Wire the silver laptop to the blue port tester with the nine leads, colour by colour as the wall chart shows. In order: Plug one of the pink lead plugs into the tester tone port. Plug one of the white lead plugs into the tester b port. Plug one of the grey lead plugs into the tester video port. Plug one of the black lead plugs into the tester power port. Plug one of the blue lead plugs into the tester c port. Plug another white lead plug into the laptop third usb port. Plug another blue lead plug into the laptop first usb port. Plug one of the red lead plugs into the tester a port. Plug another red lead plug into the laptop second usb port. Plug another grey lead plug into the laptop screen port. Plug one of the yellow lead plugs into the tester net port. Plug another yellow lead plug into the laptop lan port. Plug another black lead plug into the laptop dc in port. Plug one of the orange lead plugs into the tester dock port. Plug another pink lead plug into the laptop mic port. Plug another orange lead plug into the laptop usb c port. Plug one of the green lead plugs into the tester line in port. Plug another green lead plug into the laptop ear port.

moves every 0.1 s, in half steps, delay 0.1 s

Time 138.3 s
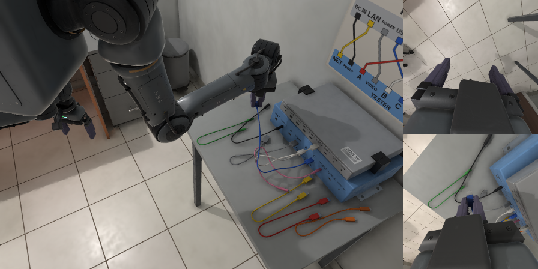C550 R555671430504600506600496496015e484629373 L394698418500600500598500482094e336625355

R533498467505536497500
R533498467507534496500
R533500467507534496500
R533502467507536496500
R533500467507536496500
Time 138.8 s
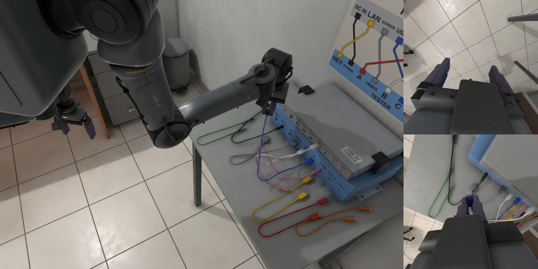C550 R565671421510599510592495462015e484629369 L394698418500600500598500482094e336625355

R533498467505536497500
R532500466505536497500
R534500466507534496500
R534498466507534496500
R533498467505536497500
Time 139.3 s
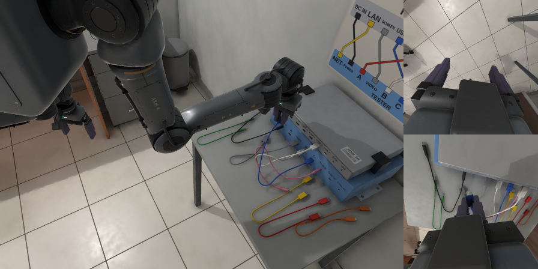C550 R574671412516598512574496432015e485630366 L394698418500600500598500482094e336625355

R530500467505536497500
R530500467507534496500
R526502473505528497500
R519504481504522498500
R516512487502516499500
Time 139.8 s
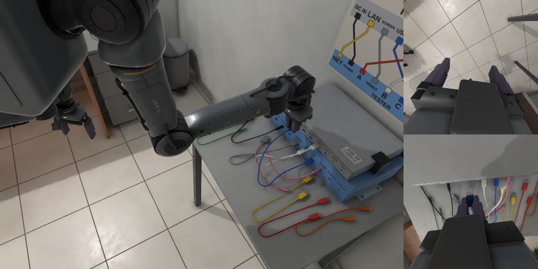C550 R582671404522597512549499413015e487630363 L394698418500600500598500482094e336625355

R512522494502508499500
R511524499
R505522502
R504514503
hold
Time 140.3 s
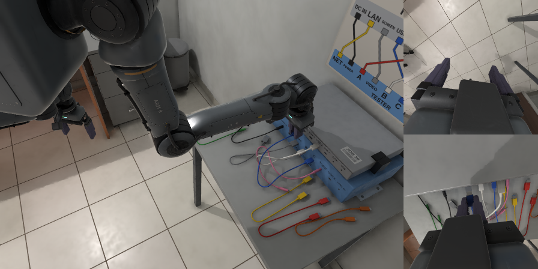C550 R585677403523597511544500410015e488629363 L394698418500600500598500482094e336625355

R500502500
hold
hold
hold
hold
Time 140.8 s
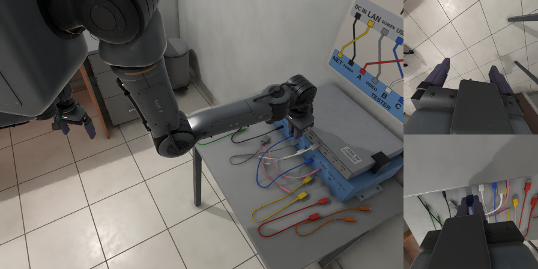C550 R585677403523597511544500410015e489629362 L394698418500600500598500482094e336625355

hold
hold
hold
R506500503499500503500
R512500505
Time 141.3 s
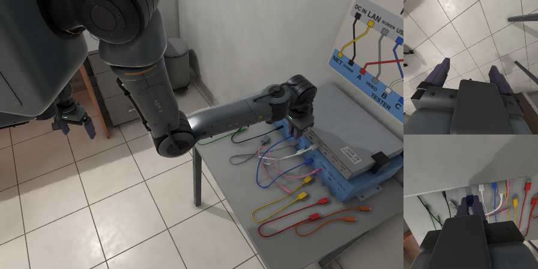C550 R585678403523597511544500410015e489629362 L394698418500600500598500482094e336625355

R512498505
R508498503
R511498503
R515498508501502497500
R519494510
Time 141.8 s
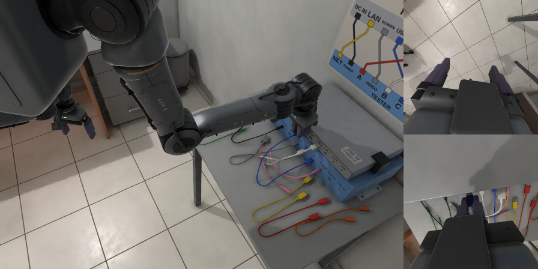C550 R588677404522597511544500410015e492629364 L394698418500600500598500482094e336625355

R523492510502500495500
R527490513
R527490513503500494500
R523490510
R521490510
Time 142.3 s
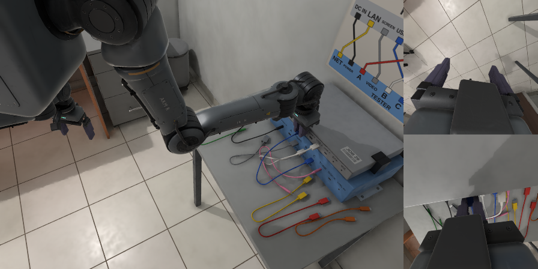C550 R590677405522597511544500410015e495628365 L393698417500600500598500482094e336625355

R512496505503500496500
R503500501500500500500
R499502498
R497502499
hold
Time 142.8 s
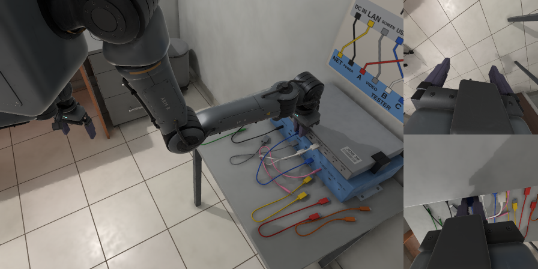C550 R590677405522597511544500410015e494628365 L394698418500600500598500482094e336625355

R497502499
hold
hold
R497502499499500503510
R497502499499500503508
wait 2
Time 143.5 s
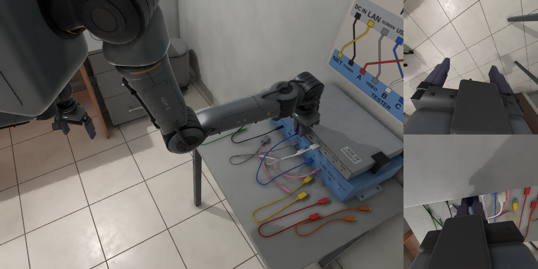C550 R590677405522597511544500410015e494628365 L394698418500600500598500482094e336625355

hold
hold
R499490498
R495474498
R494466489
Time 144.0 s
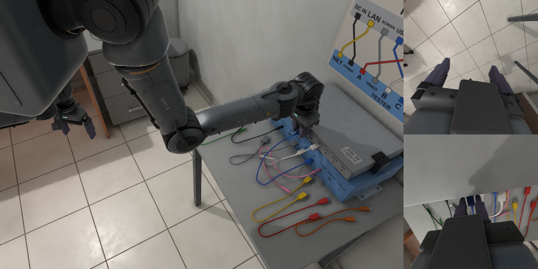C550 R589677404521597510544500410023e494628365 L394698418500600500598500482094e336625355

R495470473499502498500
R496480453501504497500
R497494429501504497500
R500502412501506497500
R502504404501506497500
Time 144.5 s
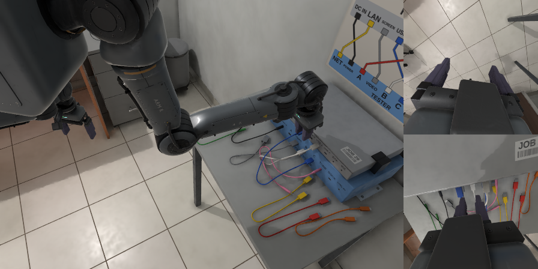C550 R588670394523597510542500409023e489629363 L394698418500600500598500482094e336625355

R502504404501506497500
R501504405501508497500
R501504405501508497500
R502504407501506497500
R501504419501506497500
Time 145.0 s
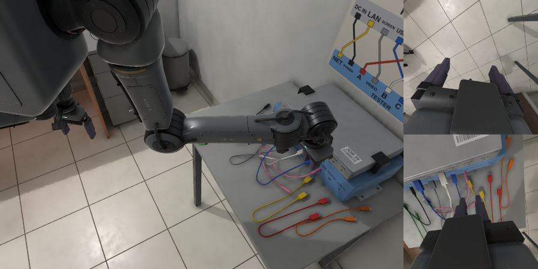C550 R588671367526596510536500407023e485630366 L394698418500600500598500482094e336625355

R500502435
R500502453499504498500
R502500470
R501500484
hold
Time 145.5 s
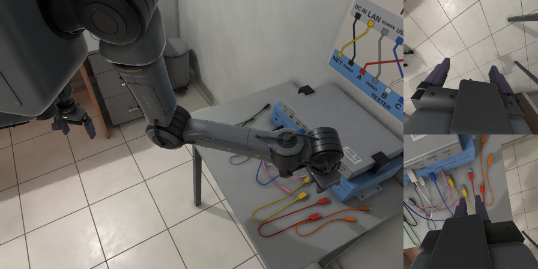C550 R589672351529595510532500405023e487629368 L394698418500600500598500482094e336625355

hold
R500500500
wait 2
R511512503500500500503
R524528508
R537544510501498497500
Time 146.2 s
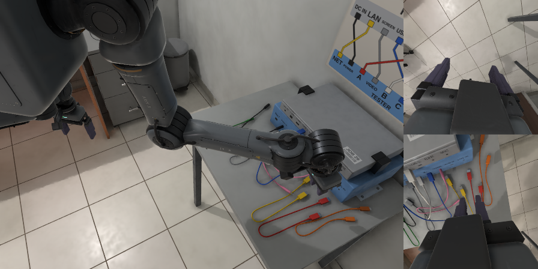C550 R590673350529595510532500405023e487629367 L394698418500600500598500482094e336625355

R548556514
R551562516501498497500
R548566515
R531566511
R513566504
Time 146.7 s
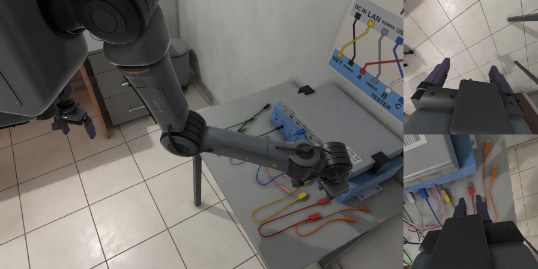C550 R602689354530595511534500406026e497628361 L394698418500600500598500482094e336625355

R505558502
R503544501
R500528500500498500500
R498518501
R500510500
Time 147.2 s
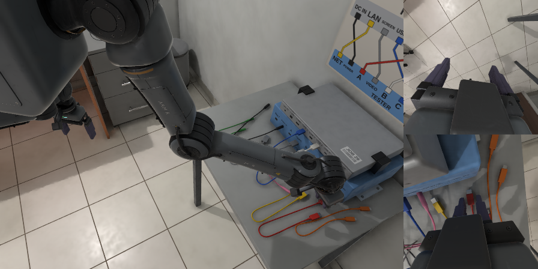C550 R604703355530595511535500406026e501627358 L394698418500600500598500482094e336625355

hold
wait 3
R500500500500500500474
hold
hold
hold
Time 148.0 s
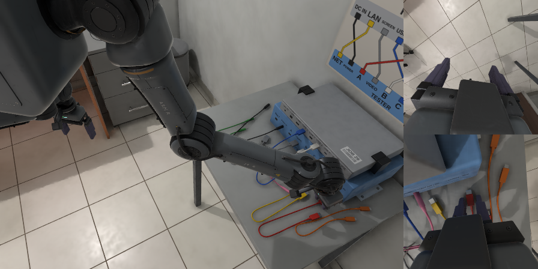C550 R604704355530595511535500406026e502627358 L394698418500600500598500482094e336625355

hold
hold
Re498500488
Re499500467
Re500498453
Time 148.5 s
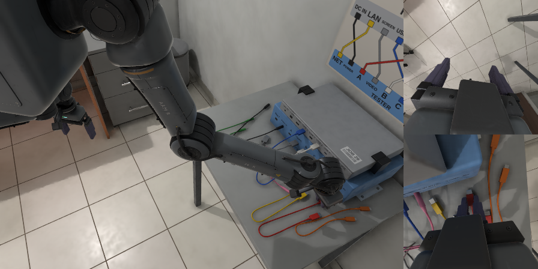C550 R604704355530595511535500406015e502627357 L394698418500600500598500482094e336625355

Re504494446
R500500500502500499500e507490444
R500500500e512486444
Re516484444
Re521480444
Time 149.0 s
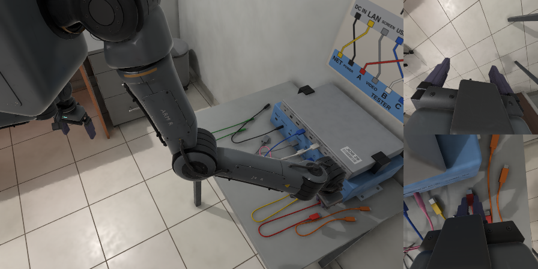C550 R604704355531595511534499406015e503625342 L394698418500600500598500482094e336625355

Re524476447
Re528472450
Re529470451
R497486499e520474456
R492468497e501486468
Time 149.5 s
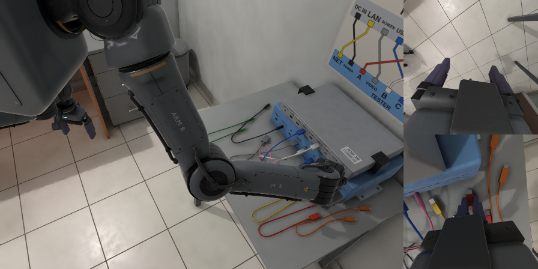C550 R604704355531595511534500406015e510618328 L394698418500600500598500482094e336625355

R470460491501498502500
R445458481500496500500
R426456475500496500500
R419452474500494500500
R416452485500494500500
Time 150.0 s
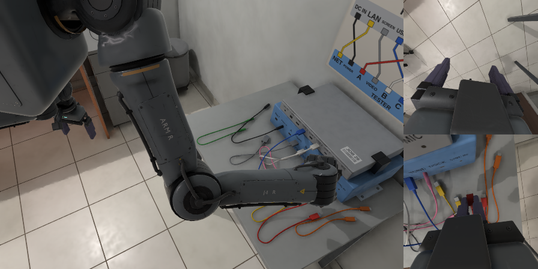C550 R593693351530595512536500407015e500617317 L394698418500600500598500482094e336625355

R414458499501494502500
R422466511
R438476519498496501500
R453482522498496501500
R462488522
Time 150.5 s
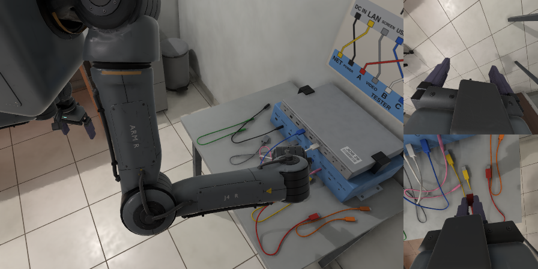C550 R572682351530595513541499409015e481618312 L394698418500600500598500482094e336625355

R457488534500496500500
R444488549
R441490564500498500500
R445494580
R452500590
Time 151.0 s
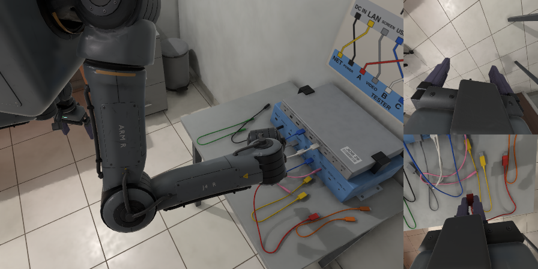C550 R558679363529595513543499410015e472619314 L394698418500600500598500482094e336625355

R461506594
R477510595503498501500
R496514597
R525518588500500500500
R552522579
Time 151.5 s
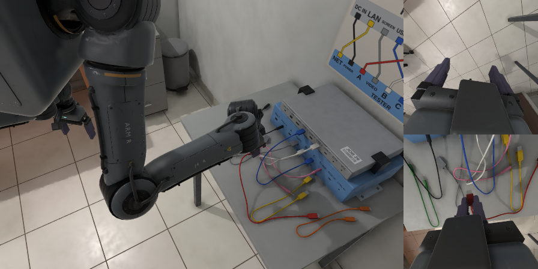C550 R549681389528595514544500410015e472623322 L394698418500600500598500482094e336625355

R566526567
R570528556
R569528546
R566528536
R562528529
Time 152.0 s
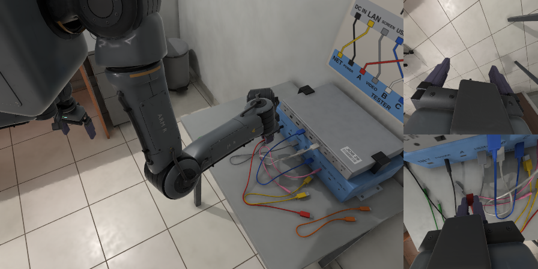C550 R566689407528595514544500410015e493626335 L394698418500600500598500482094e336625355

R552526523
R538518517
R523510510
R511504503
R503502501
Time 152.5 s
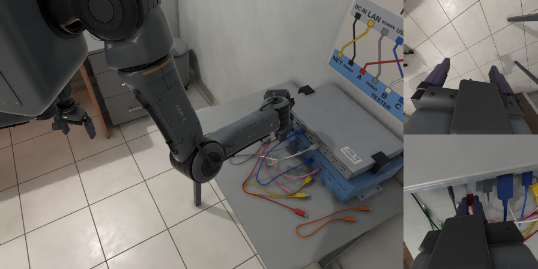C550 R579694413529595514544500410015e504624342 L394698418500600500598500482094e336625355

hold
hold
R500500500
hold
hold
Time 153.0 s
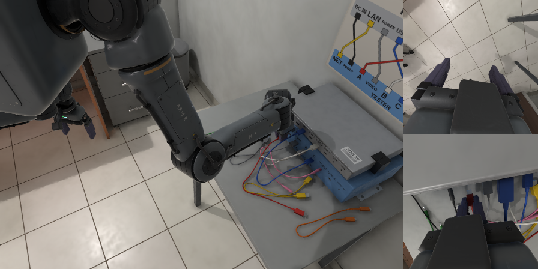C550 R579695413529595514544500410015e505624343 L394698418500600500598500482094e336625355

R505500502
R512500505
R512500505501500497500
R509500504
R510498506
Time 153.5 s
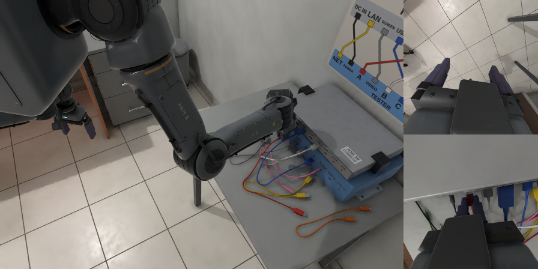C550 R581695414529595514544500410015e506624343 L394698418500600500598500482094e336625355

R516496510502500499500
R519494510501500497500
R524492512502500495500
R527490513
R530488514504502495500
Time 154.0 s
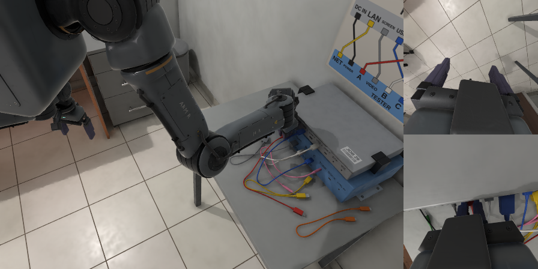C550 R583695415530594514544499410015e508623345 L393698417500600500598500482094e336625355

hold
R522490511
R512494505503500496500
R500500500500500500500
R496502497
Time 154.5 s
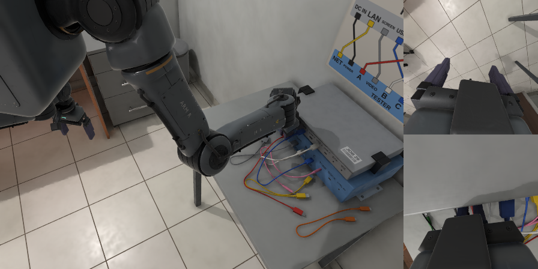C550 R584695416529595514544500410015e509623346 L393698417500600500598500482094e336625355

R496502497
R496502497
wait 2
R494502497498500501510
R494502497499500503508
hold
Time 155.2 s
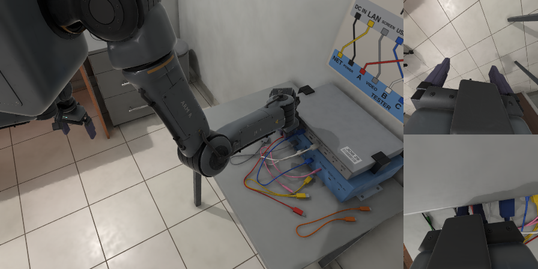C550 R584695416530594514544500410015e508623345 L394698418500600500598500482094e336625355

hold
hold
hold
R500488500
R496470497
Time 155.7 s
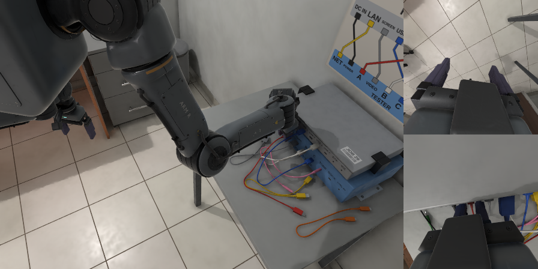C550 R583695415529595514544500410023e508624345 L394698418500600500598500482094e336625355

R494450497
R494430497e483508511
R496422497e480510522
R500434491e475510531
R498456483498504501500e474510529
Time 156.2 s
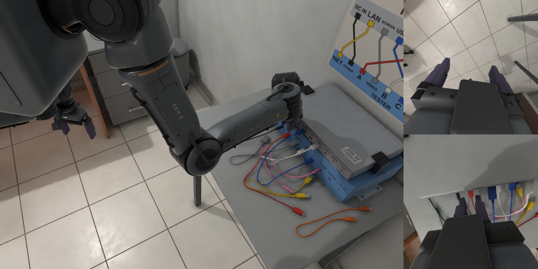C550 R582678414529595514544500410023e503626348 L394698418500600500598500482094e336625355

R496474475498512501500e476510519
R493484461499520503500e473510509
R491492444500528504500
R489498431500534504500
R487500426500536504500
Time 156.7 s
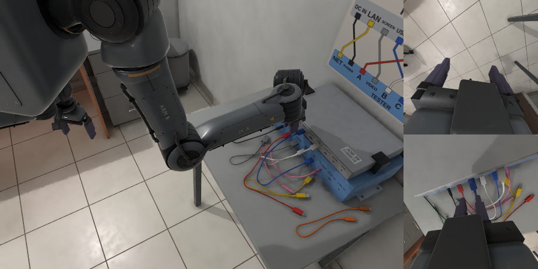C550 R580672403529595509527501404023e495628352 L394698418500600500598500482094e336625355

R487500423500536504500
R487502423500536504500
R487502423500536504500
R487500423500534504500
R486500424498534505500
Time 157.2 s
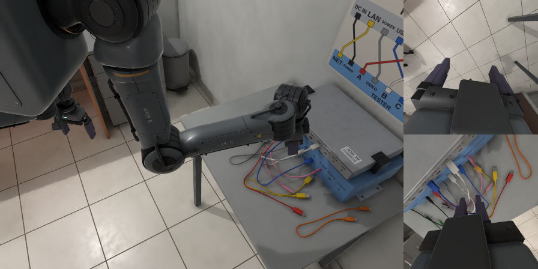C550 R577672381526597500492502400023e484630351 L394698418500600500598500482094e336625355

R487500426498536505500
R487500426500536504500
R487500426500534504500
R488500432500530504500
R490500446499524503500
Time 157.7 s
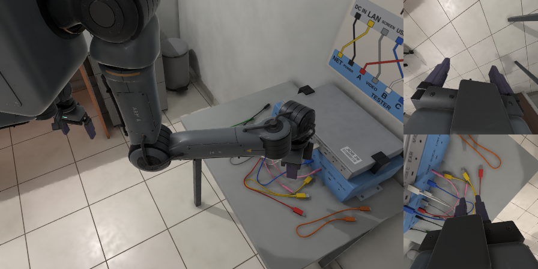C550 R573672360520598492460501409023e477630353 L394698418500600500598500482094e336625355

R494500463499518503500
R496500475498512501500
R498498488498506501500
hold
R500500500
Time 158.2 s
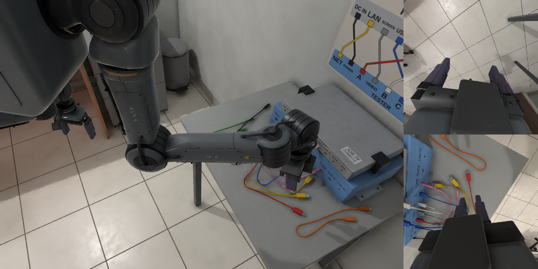C550 R571672352517598489448500414023e476630353 L394698418500600500598500482094e336625355

hold
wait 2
R514510493500502500503
R529522483
R542536476500502500500
R546550476502504499500
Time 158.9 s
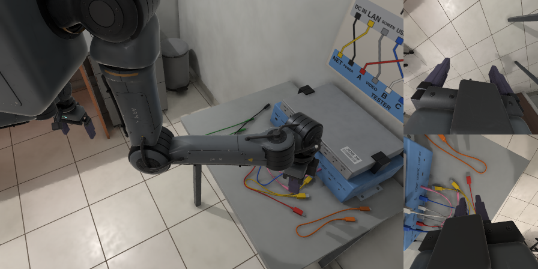C550 R575675350517598489448499415023e479630350 L394698418500600500598500482094e336625355

R532564483e533490451
R512572494
R501572497
R498570501
R498560501
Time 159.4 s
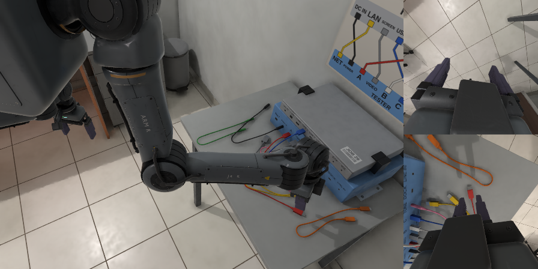C550 R582692347516598489446500416026e487628338 L394698418500600500598500482094e336625355

R498546501
R500532500
R501520502
R500510500
hold
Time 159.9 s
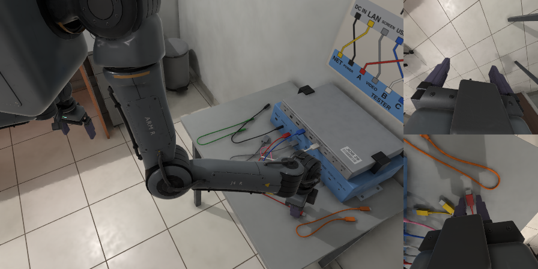C550 R582704347517598489446500416026e489626334 L394698418500600500598500482094e336625355

hold
hold
hold
R500500500500500500474
hold
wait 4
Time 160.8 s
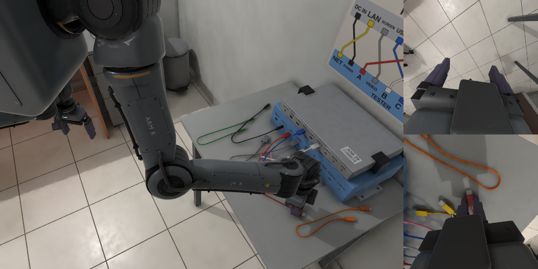C550 R582705347517598490446500416015e489626334 L394698418500600500598500482094e336625355

hold
hold
R500492500
R498478501
R496470500500496500500
R492470502500490500500
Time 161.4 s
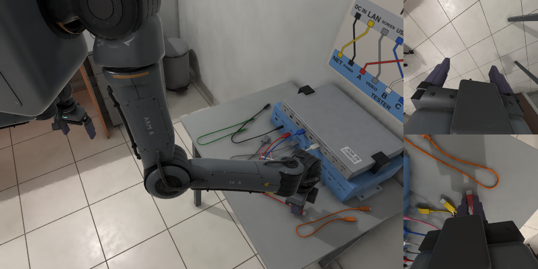C550 R581701347517598490446501416015e488627334 L394698418500600500598500482094e336625355

R486470503500480500500
R477466503498472501500
R472460503498468501500e473504509
R471458506500464500500e474506520
R471458508501462502500e477508534
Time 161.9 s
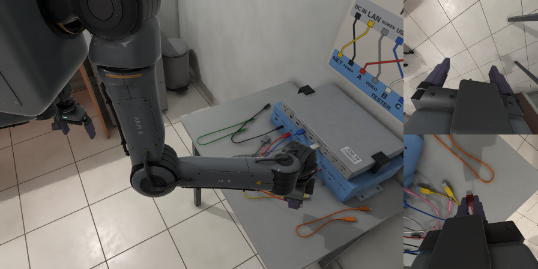C550 R576691348519598493468500405015e481628336 L394698418500600500598500482094e336625355

R471460513501464502500e482510548
R473464521500464500500e487510558
R473466525498464501500e492510576
R473468530498464501500e494506593
R474472536501464502500e493502605
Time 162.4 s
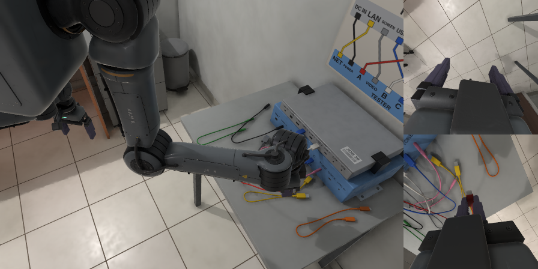C550 R567680353521598501504500400015e476630350 L394698418500600500598500482094e336625355

R475474540501464502500e491494601
R479476542500464500500e490490586
R484480540498466501500e491490565
R492484536498472501500
R497484538500480500500
